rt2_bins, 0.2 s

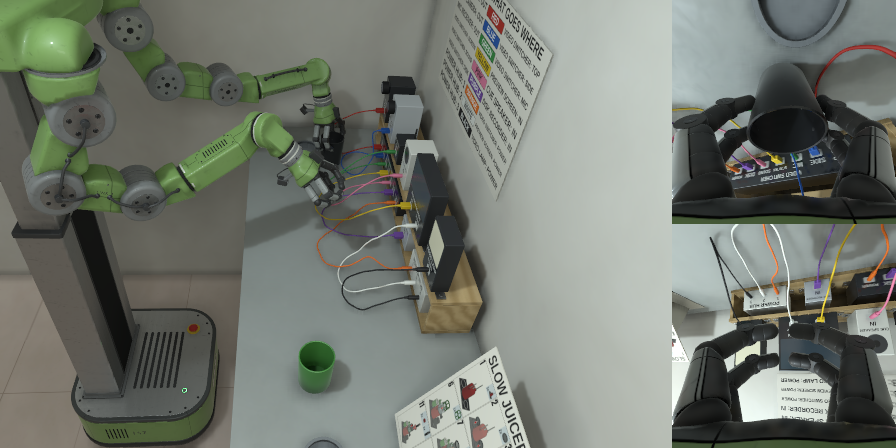R 602 -77 237, 75 -16 -64, 21 98 0, 10, tips 19 -13 130, 18 13 131, -18 13 131, -18 -13 130. L 633 393 73, 24 -12 -96, 50 87 2, 63, tips 19 42 146, 18 -37 140, -18 -38 139, -18 43 142. Base. Camera 442 -1076 1070, 12 73 -68, 99 -8 9

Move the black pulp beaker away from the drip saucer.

0 128 128 128 128 128 128 236 128 128 128 128 128 128 128 128 128 128 128 128 135 129 128 128 129 128 158 128 128 128 128 128 128 128 128 128 128 128 128 128 128 128
